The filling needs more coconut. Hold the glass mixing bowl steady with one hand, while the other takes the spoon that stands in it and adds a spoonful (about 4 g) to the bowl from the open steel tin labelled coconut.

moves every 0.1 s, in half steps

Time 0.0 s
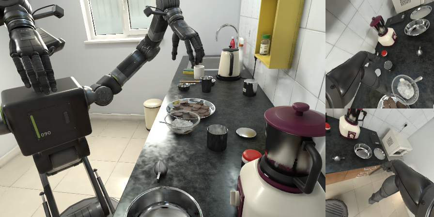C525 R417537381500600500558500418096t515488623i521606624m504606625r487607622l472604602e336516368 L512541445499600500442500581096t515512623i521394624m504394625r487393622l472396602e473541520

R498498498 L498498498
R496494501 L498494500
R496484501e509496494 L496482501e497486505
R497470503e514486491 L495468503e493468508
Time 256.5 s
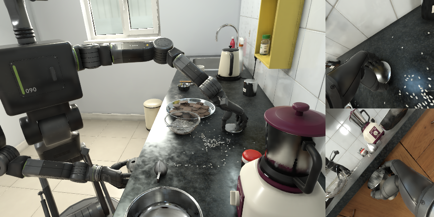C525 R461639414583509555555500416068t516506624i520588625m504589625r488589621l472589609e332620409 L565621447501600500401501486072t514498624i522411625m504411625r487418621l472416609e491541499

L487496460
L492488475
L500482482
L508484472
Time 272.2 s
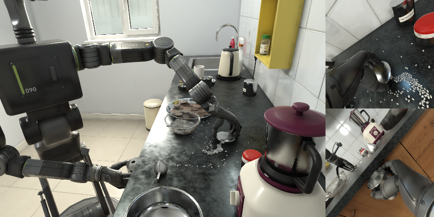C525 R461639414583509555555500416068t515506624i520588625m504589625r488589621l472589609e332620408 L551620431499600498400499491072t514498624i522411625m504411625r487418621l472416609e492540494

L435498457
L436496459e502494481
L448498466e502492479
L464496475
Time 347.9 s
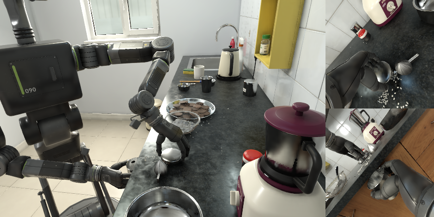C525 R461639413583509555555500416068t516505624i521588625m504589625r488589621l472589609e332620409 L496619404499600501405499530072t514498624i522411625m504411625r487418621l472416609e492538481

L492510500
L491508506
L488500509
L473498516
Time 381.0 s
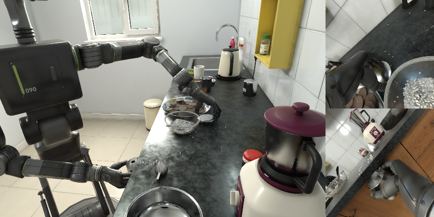C525 R461638414583509555555500416068t515506624i520588625m504589625r487589621l472589609e332620408 L540618471503600497402503517072t515498624i522411625m504411625r487418621l472416609e474542538

hold
L499498496
hold
hold
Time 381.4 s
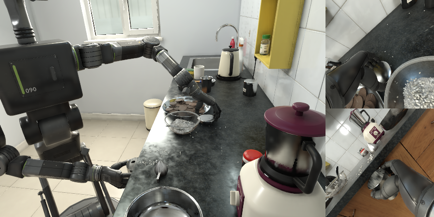C525 R461639414583509555555500416068t515506624i520588625m504589625r487589621l472589609e332620408 L540618471503600498402503517072t515498624i522411625m504411625r487418621l472416609e474542538

L500498498
hold
hold
hold
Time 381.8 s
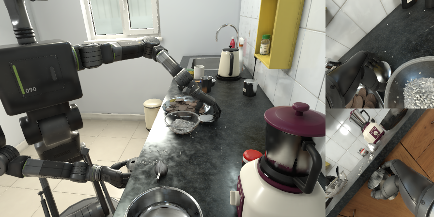C525 R461639414583509555555500416068t515506624i520588625m504589625r487589621l472589609e332620408 L540618471503600498402503517072t515498624i522411625m504411625r487418621l472416609e474542538

hold
L502506498500502500500
L505512495500506498500
L507510492
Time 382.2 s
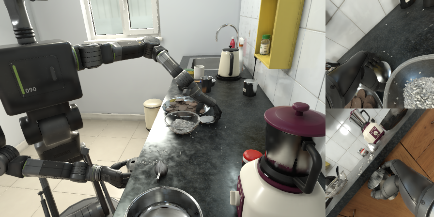C525 R461638414583509555555500416068t515506624i520588625m504589625r487589621l472589609e332620408 L541620470503600497402503519072t515498624i522411625m504411625r487418621l472416609e475542537

L508502488
L513498475500496500500
L520498463500494500500
L527498455500490500500
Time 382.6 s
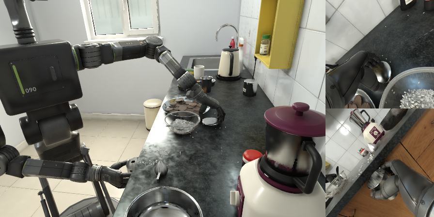C525 R461638414583509555555500416068t515506624i520588625m504589625r487589621l472589609e332620408 L544620466503600497402504517072t515498624i522411625m504411625r487418621l472416609e478542532

L527498455500488500500
L527498455500490500500
L525498458500492500500
L519498465500494500500
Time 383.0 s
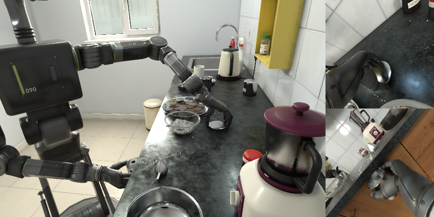C525 R461639414583509555555500416068t515506624i520588625m504589625r487589621l472589609e332620408 L551621456503600497401503510072t515498624i522411625m504411625r487418621l472416609e484541522

L513496475502496500500
L507490492
L504484507
L506486525
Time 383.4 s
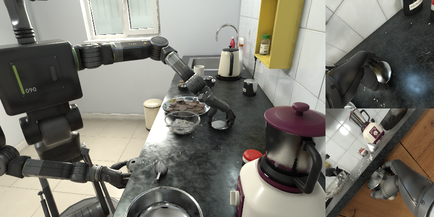C525 R461639414583509555555500416068t515506624i520588625m504589625r487589621l472589609e332620408 L553619455503600498400503509072t515498624i522411625m504411625r487418621l472416609e485541519

L509492539500500500500
L514498556
L514498563502500502500
L513498561
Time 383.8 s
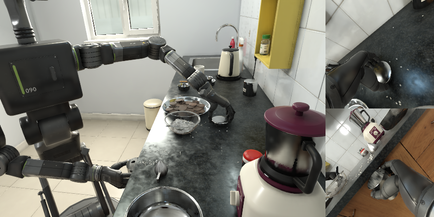C525 R461639414583509555555500416068t515506624i520588625m504589625r487589621l472589609e332620408 L556619467502600499400502509072t515498624i522411625m504411625r487418621l472416609e482541525

L510496547502500502500
L506498527
hold
hold
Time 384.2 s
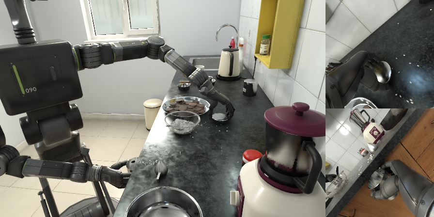C525 R461639414583509555555500416068t515506624i520588625m504589625r487589621l472589609e332620408 L557619472501600499400501509072t515498624i522411625m504411625r487418621l472416609e481541528

hold
L503496522502484500500
Rt500522498 L508496545502470498500
L515496566500464498500
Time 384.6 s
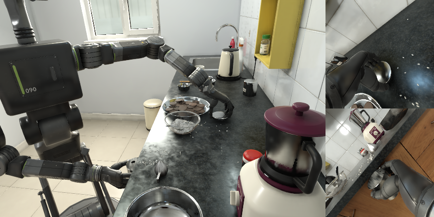C525 R461639414583509555555500416068t515506624i520588625m504589625r487589621l472589609e332620408 L558619478502600500400502495072t515498624i522411625m504411625r487418621l472416609e480541529

L516498574500464500500
L515498577500464500500
L515496577500462500500
L513496569500464500500
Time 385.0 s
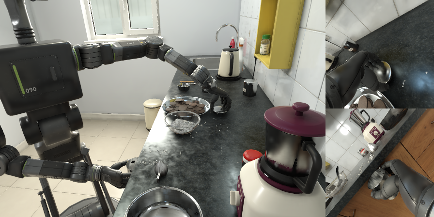C525 R461639414583509555555500416068t515506624i520588625m504589625r487589621l472589609e332620408 L562619495502600500405502468072t515498624i522411625m504411625r487418621l472416609e478541532

L512498555500468500500
L504506530502472500500
L498512502502476500500
L491510486502484500500
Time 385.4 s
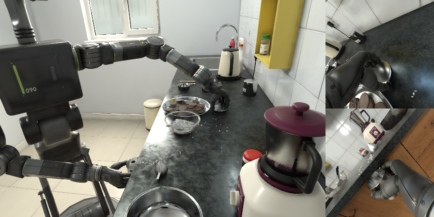C525 R461638414583509555555500416068t515506624i520588625m504589625r487589621l472589609e332620408 L563621500502600501413502451072t515498624i522411625m504411625r487418621l472416609e479542530

L485502477500492500500
L475498460500504500500
L468496446500514500500
L464498438500522500500
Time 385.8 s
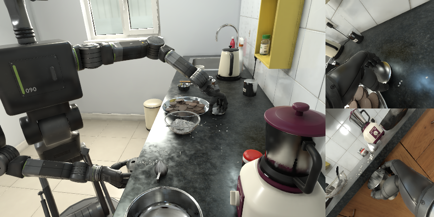C525 R461639414583509555555500416068t515506624i520588625m504589625r487589621l472589609e332620408 L557621491502600501411502455072t515498624i522411625m504411625r487418621l472416609e480542529

L465498436500528500500
L467498434500534500500
L469498435500536500500
L476498446500536500500
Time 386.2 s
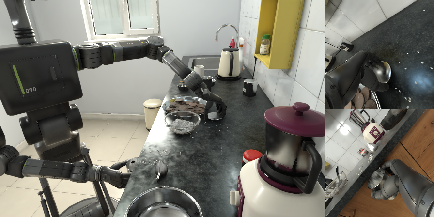C525 R461639414583509555555500416068t515506624i520588625m504589625r487589621l472589609e332620408 L551621478502600501403502477072t515498624i522411625m504411625r487418621l472416609e480542530

L483496461500536502500
L487488476500536500500
L487482487500536500500
Re502500502 L481486490498536500500e480506529
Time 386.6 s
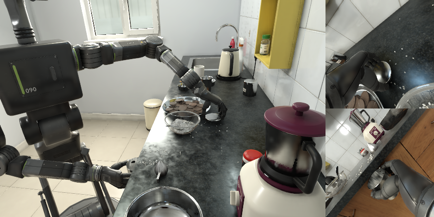C525 R461639414583509555555500416068t515506624i520588625m504589625r487589621l472589609e332620408 L548619474502600500400502504072t515498624i522411625m504411625r487418621l472416609e478541532

L474492485498536498500
L467496481497536497500
L463500481500536498500
L467498481498534498500
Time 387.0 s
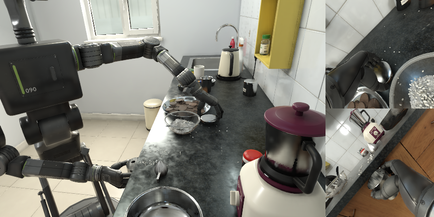C525 R461638414583509555555500416068t515506624i520588625m504589625r487589621l472589609e332620408 L542619470503600498405504530072t515498624i522411625m504411625r487418621l472416609e474543538

L472498484498532498500
L483504489500528498500
L496510491500522500500
L504508491500514500500
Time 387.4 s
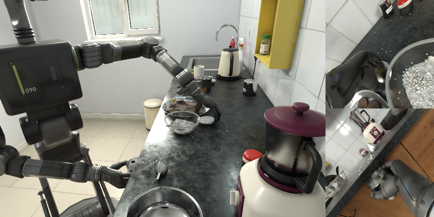C525 R461638414583509555555500416068t515506624i520588625m504589625r487589621l472589609e332620408 L540620468504600497412505547072t515498624i522411625m504411625r487418621l472416609e473542539

L508502488
L516498478500498500500
L525498466500494500500
L530498459500492500500
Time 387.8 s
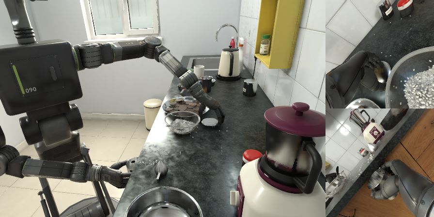C525 R461638414583509555555500416068t515506624i520588625m504589625r487589621l472589609e332620408 L544620463504600497411505546072t515498624i522411625m504411625r487418621l472416609e476542535

L530498459500492500500
L525498466500492500500
L517496476
L504490491
